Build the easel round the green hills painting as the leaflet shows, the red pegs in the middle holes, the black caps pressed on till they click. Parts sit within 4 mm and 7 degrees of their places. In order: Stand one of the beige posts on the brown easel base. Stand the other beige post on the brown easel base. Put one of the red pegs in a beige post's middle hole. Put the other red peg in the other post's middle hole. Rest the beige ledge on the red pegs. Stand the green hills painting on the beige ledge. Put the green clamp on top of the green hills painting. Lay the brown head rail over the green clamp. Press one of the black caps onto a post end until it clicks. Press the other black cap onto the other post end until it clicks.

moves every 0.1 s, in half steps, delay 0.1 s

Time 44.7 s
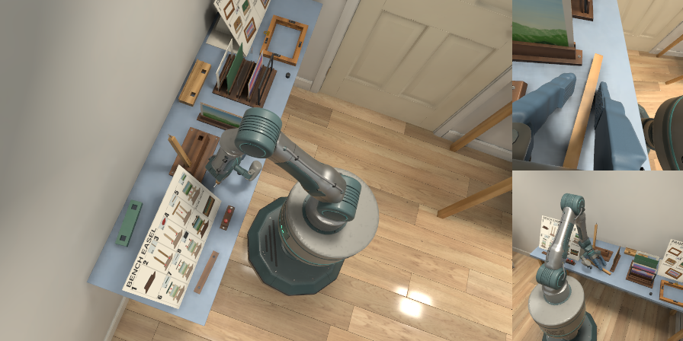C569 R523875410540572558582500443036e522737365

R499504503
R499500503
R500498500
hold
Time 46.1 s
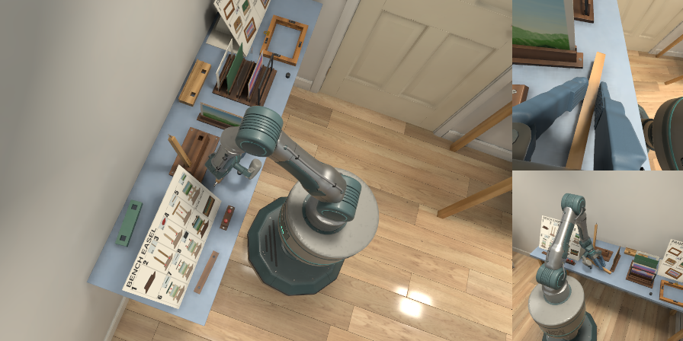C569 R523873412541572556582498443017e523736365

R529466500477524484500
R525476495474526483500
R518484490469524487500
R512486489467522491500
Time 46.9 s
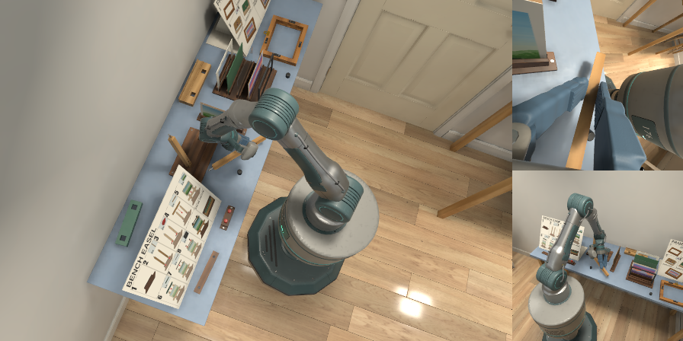C569 R527862410561579507559460430017e533732378

R471440508463514510500
R466424515462514513500
R460414520465510517500
R455418520466508519500
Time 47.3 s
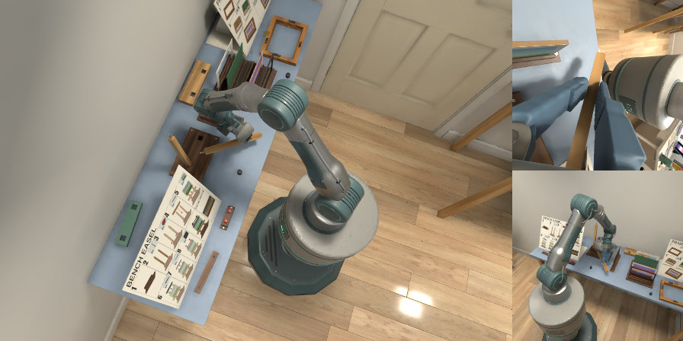C569 R521851412555582483557448436017e538731382

R447434514466504522500
R445452509468502524500
R443470503469502526500
R440482500471502527500
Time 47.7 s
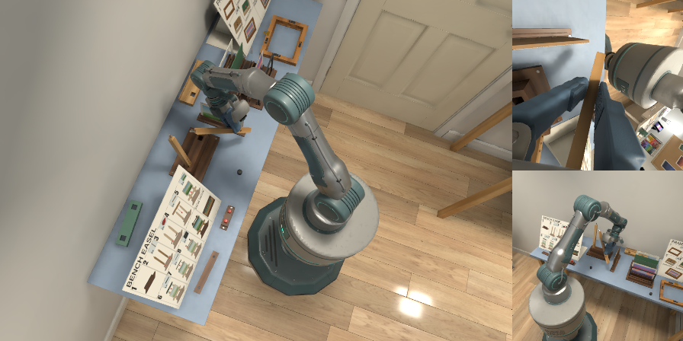C569 R510839415542583463564444447017e542730386

R439490499473500530500
R438494500475500532500
R438496500476500533500
R439498501475500533500
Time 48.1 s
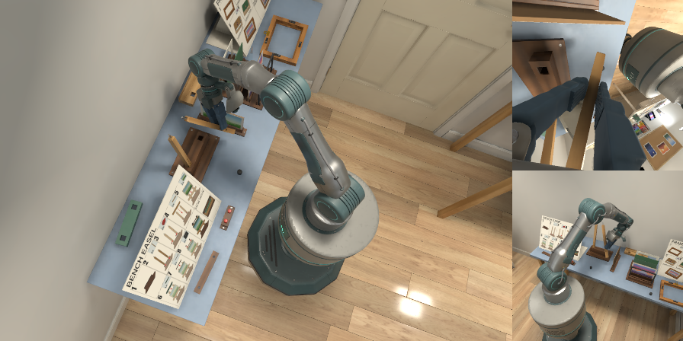C569 R496837415523581446577451459017e540736393

R439500504477500535500
R440502505477500536500
R439506507480502536500
R442512506482502536500
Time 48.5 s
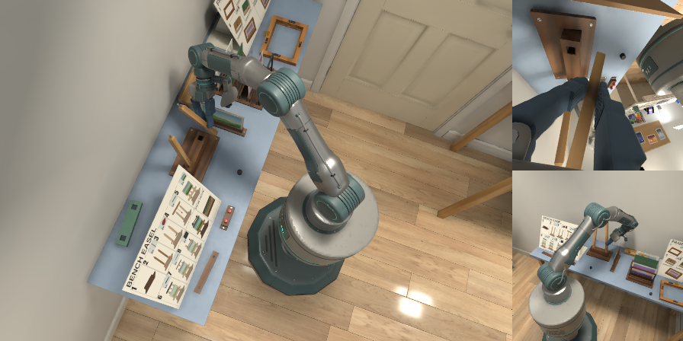C569 R485838417507576435586463465017e539741398

R452522505485502533500
R465530505489502527500
R482524502494502516500
hold
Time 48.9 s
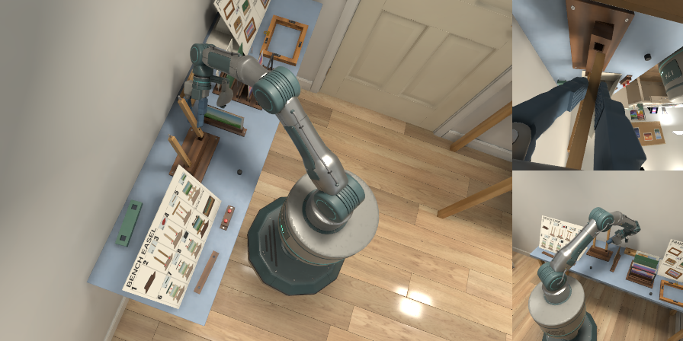C569 R475842418491569428592478468017e537749404

R502498499
hold
hold
R503500498
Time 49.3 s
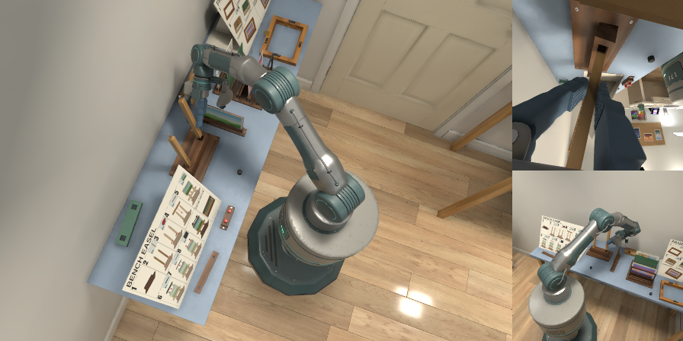C569 R475843418490568428592479467017e537750405

R503504498
R503508498498500501500
R505510497
R505510497
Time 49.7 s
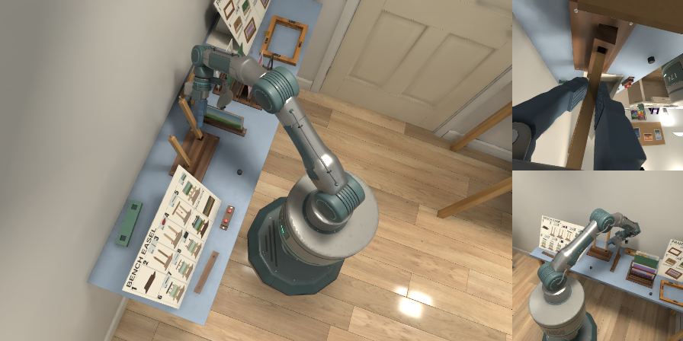C569 R475845418490568427592479468017e537750405

R505508497
R503508498
R504508500
R505510497
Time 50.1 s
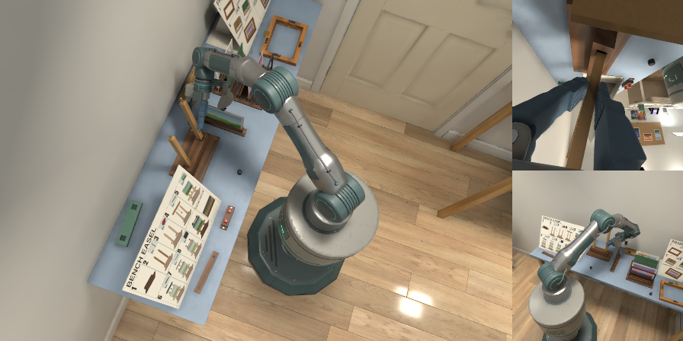C569 R476847418490568427592479468017e536751406

R505510497
R505508497
R503508498
R505508497
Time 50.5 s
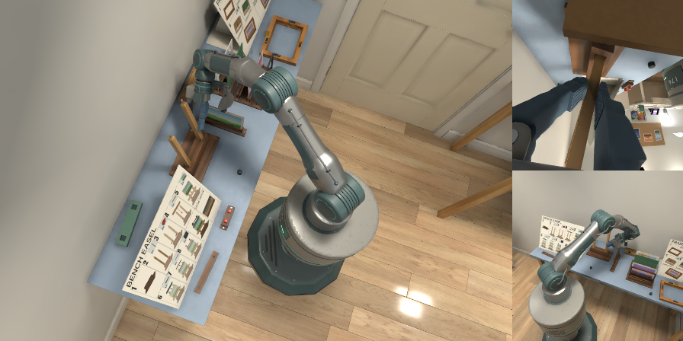C569 R476849418490568427592479468017e536752406

R505510497
R505510497
R503510498
R503508498
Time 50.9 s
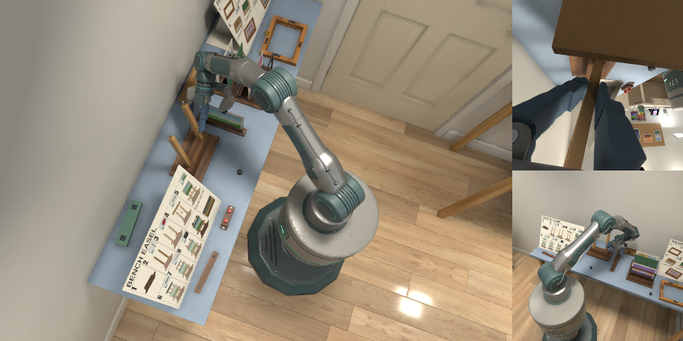C569 R477852418490568427592479468017e536753407

R503508498
R505508497
R505510497
R505508497
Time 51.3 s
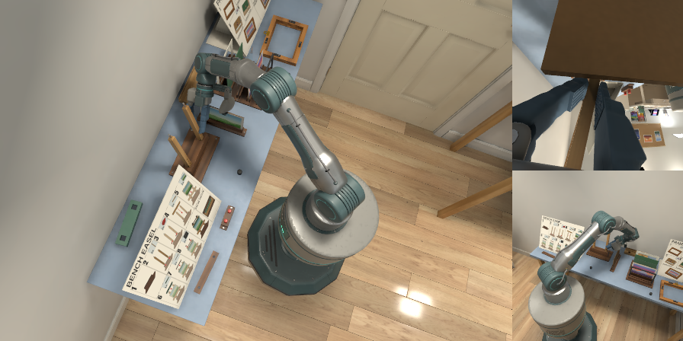C569 R477854418490568427592479468017e536754407

R503508498
R503508498
R503506498
R503502498
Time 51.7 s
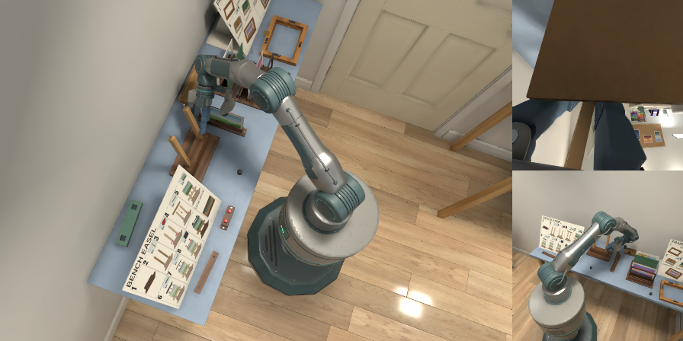C569 R478857417490568427592479468017e535755408

hold
hold
R502496499
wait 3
R502498499500500500513
hold
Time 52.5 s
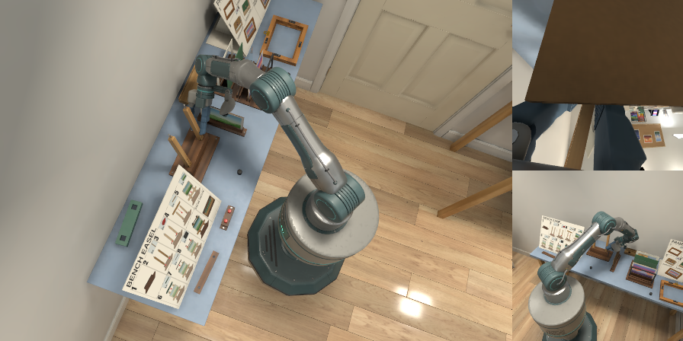C569 R478857417490568427592479468017e535755408

hold
hold
hold
R505498497
R508496498
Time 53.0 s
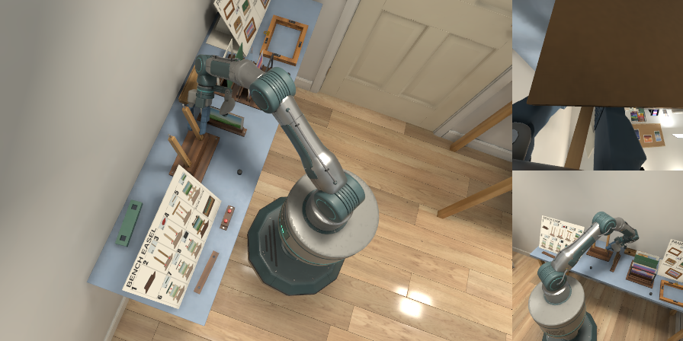C569 R478857418490567427592478468030e535756408

R507488507
R508476521
R512464530501498497500
R523456530503496493497
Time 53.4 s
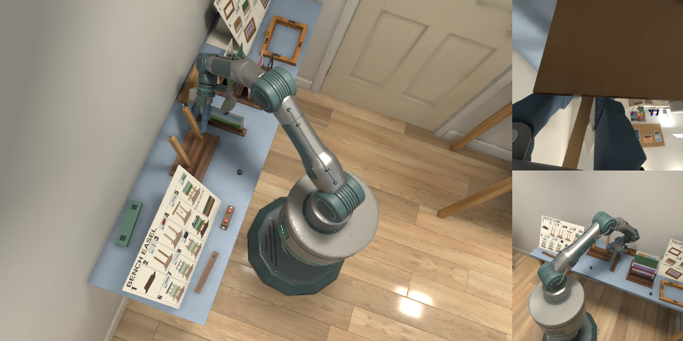C569 R479855419490568427592479468030e536755408

R545452517507494481500
R568450500510490470500
R579452486513488464500
R578456477514488462500
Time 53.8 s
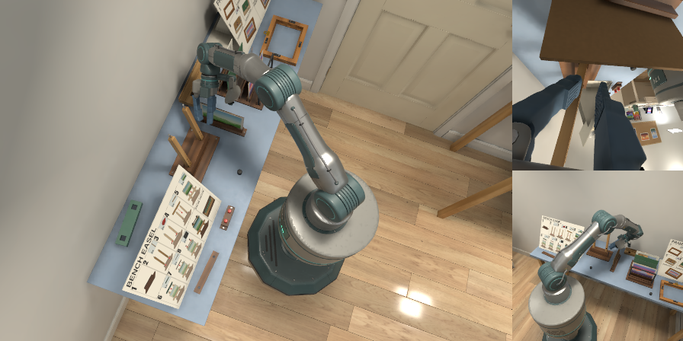C569 R487846424501571429590469470027e539750407

R576460473515488461500
R574462471516488463500
R570464468518488463500
R565466464518488463500
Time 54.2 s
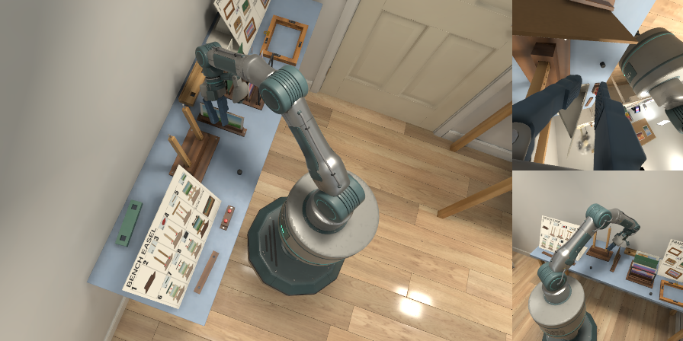C569 R502838419524574438582450473027e541741399

R560468461521488464500
R554470458522488465500
R550474452525486466500
R542478447526486466500
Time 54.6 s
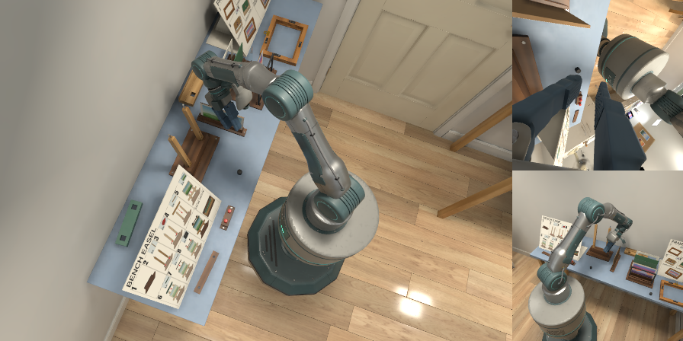C569 R515832411549573453569434469027e542731387

R533484437526486470500
R526490431527486472500
R520498422530486476500
R514502415533486478500
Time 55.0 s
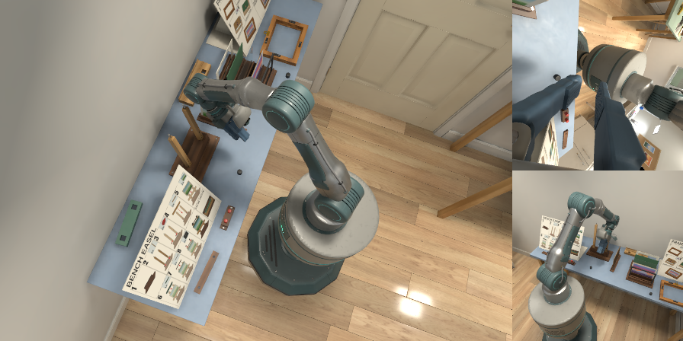C569 R520830400565569469559428463027e541727378

R510510410533484481500
R508516404535484486500
R505522402535484489500
R505526403536482492500
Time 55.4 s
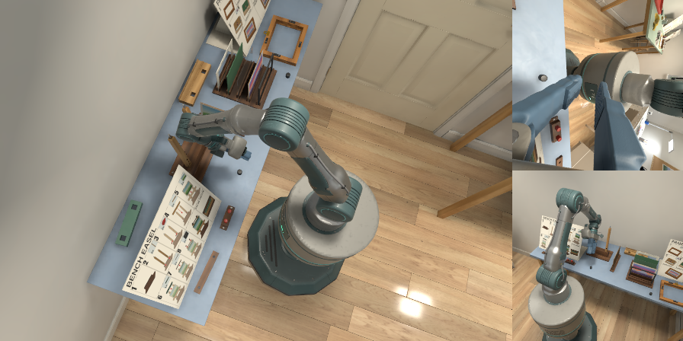C569 R522832383577564493554431452027e537724363

R500528408534482494500
R498530412535482499500
R494530418534484502500
R492530427535482505500
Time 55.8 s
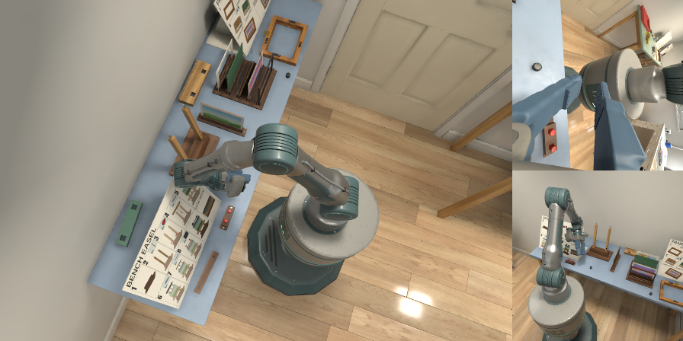C569 R522838362578558523559444442027e530726343

R485528436534482506500
R480528441533480508500
R473528447531480511500
R470528449532478514500
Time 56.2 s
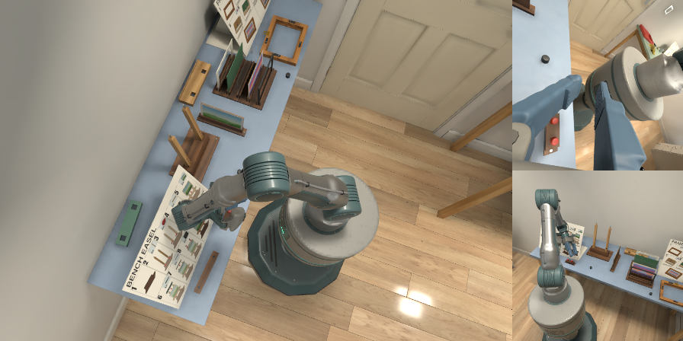C569 R519844351572553544568459439027e526731331

R467530450530478516500
R464532451529478518500
R462536454527478520500
R461538457526478520500
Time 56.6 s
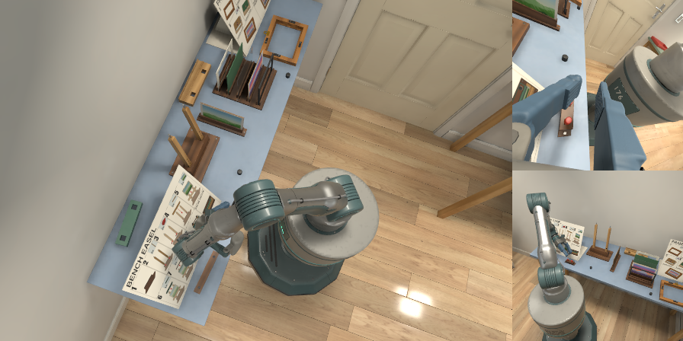C569 R511851339556547568582482445027e522741311

R468544466521480519500
R476546477516484513500
R490530491508492509500
R497512499
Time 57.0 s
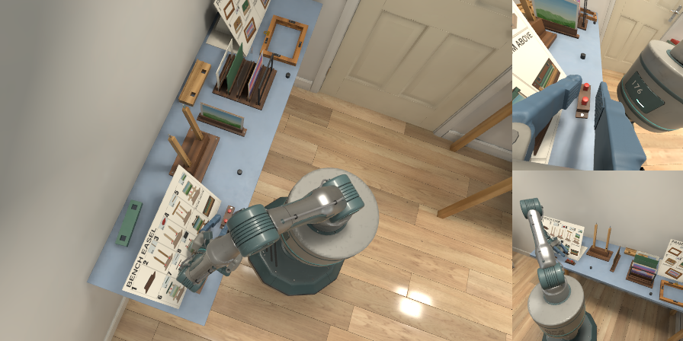C569 R505859333543542580589498454027e519748303

hold
hold
hold
hold
hold
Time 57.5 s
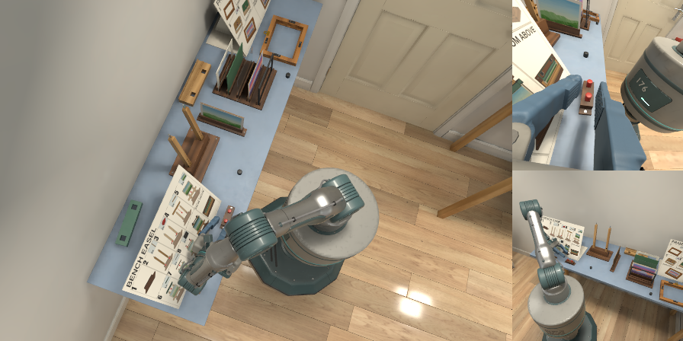C569 R505861333541542581589500455027e519750301

R502498504
R503498505
hold
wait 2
R508516516
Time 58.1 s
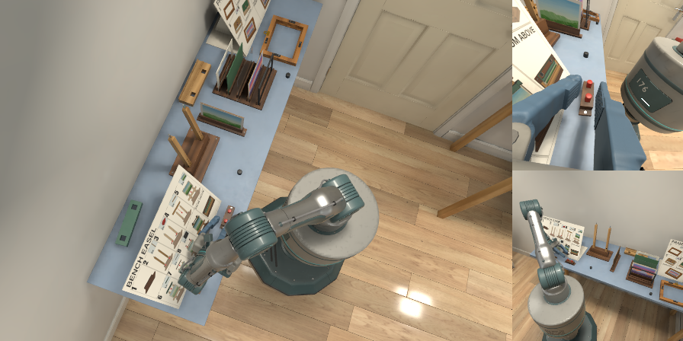C569 R505861333541542581589500455027e519750302

R515534528500498500500
R517542532
R511536521
R505524515
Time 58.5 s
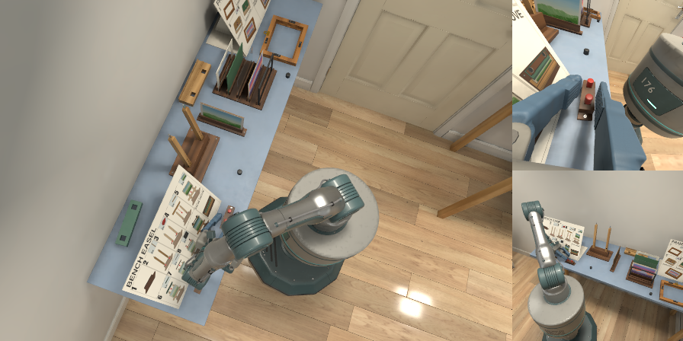C569 R507868338540542581589500455027e516754302

R501514511498500501491
R499504507
hold
hold
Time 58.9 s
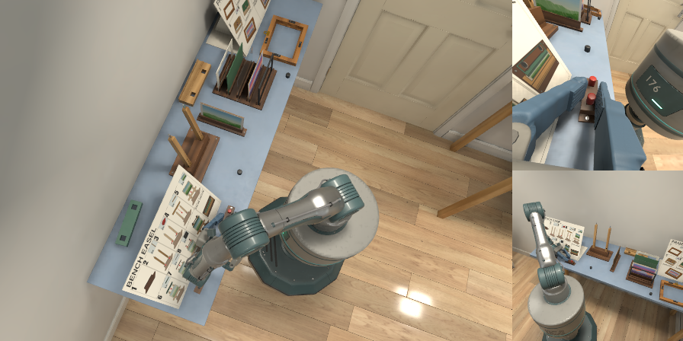C569 R507870339540542581589500455018e515755303

R501498502500500500488
hold
hold
hold
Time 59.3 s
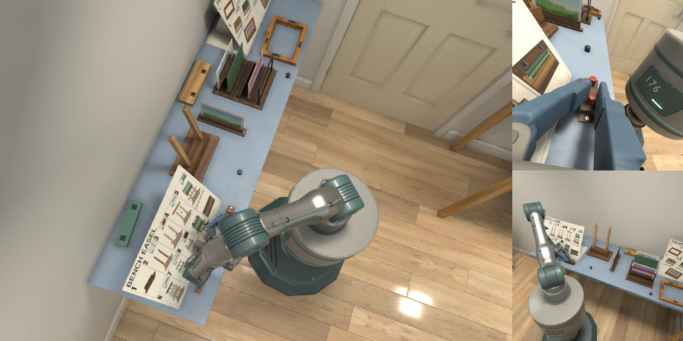C569 R507870339541542581589500455012e515755303

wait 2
R501490502
R501480502
R501472502
R501472502
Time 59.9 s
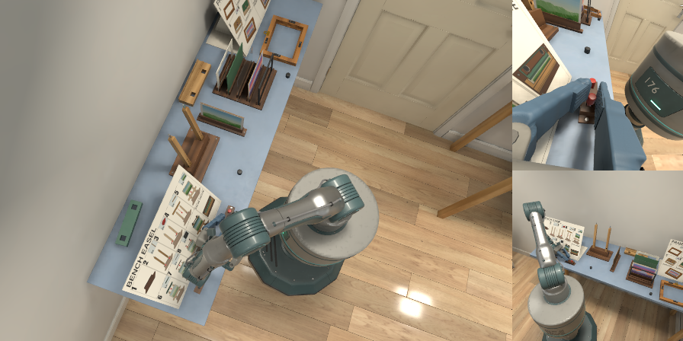C569 R507868339540542581589500455012e515754303

R501470502
R503468501
R507458501497504499500
R513452504493510499500
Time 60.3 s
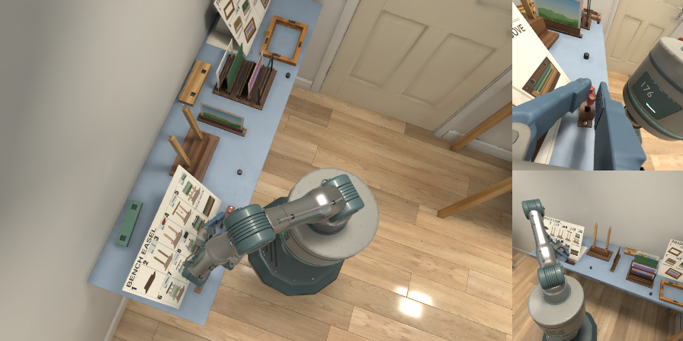C569 R507862339540543581589500455012e518749304

R523454506487520500500
R534464505482530500500
R538476503479534500500
R536482498477534499500
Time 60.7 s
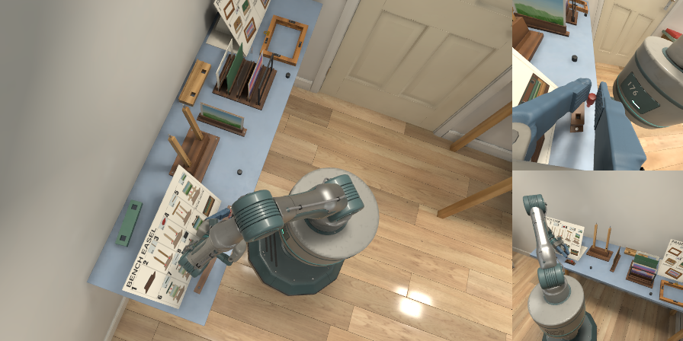C569 R512854340552550569582495442012e522740311

R530484496477534500500
R527484495476534503500
R524486493476534504500
R520488490476532505500
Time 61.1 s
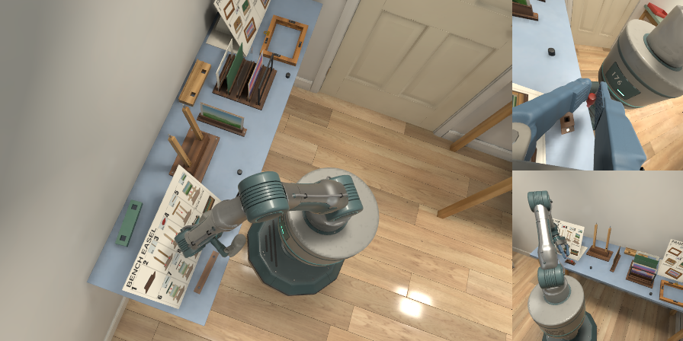C569 R518851339565560547566485427012e525733321

R514488489476532506500
R511488488477532506500
R506486489477534507500
R503488489479534509500
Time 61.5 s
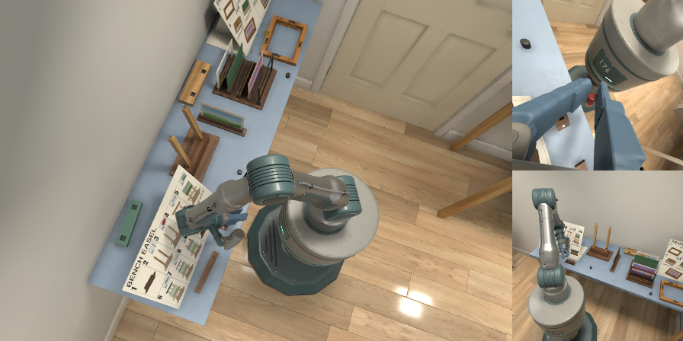C569 R520849336570568521550475417012e529728330

R496486490478532512500
R492486493478532513500
R487486497479532514500
R484488501479532515500
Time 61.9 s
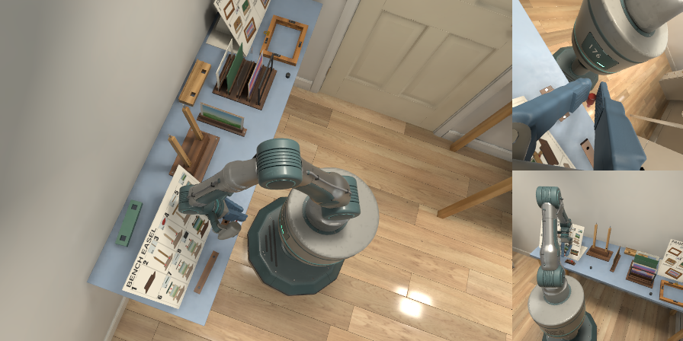C569 R519847334566575494532465412012e534724339

R479488506480532516500
R476488513481532516500
R473492524483532516500
R472496535483532516500
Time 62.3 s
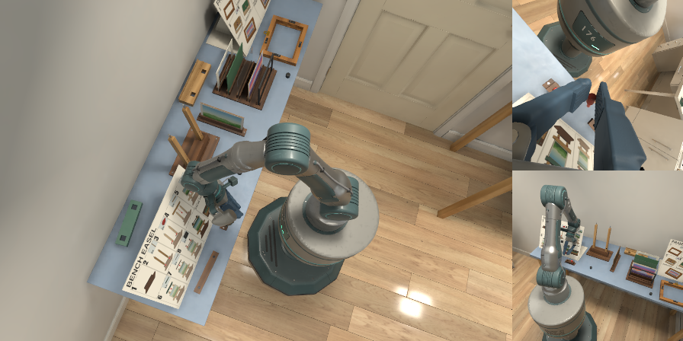C569 R514845336554579470517455412012e539720347

R469502552485532520500
R470508566488532521500
R473520582489534522500
R476530589492534523500
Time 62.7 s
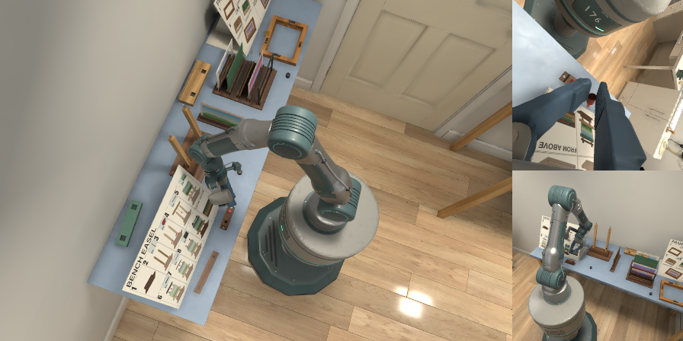C569 R508846347534580451503447415012e542720358

R476534583494534521500
R473534569497532522500
R466528552500534522500
R463520539502534522500
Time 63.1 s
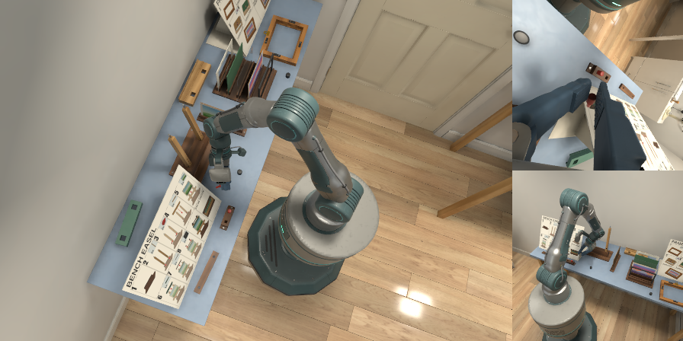C569 R502853363510581442492443419012e543723371

R459510532503536520500
R455504529502536518500
R452500530505538517500
R452500534506538517500
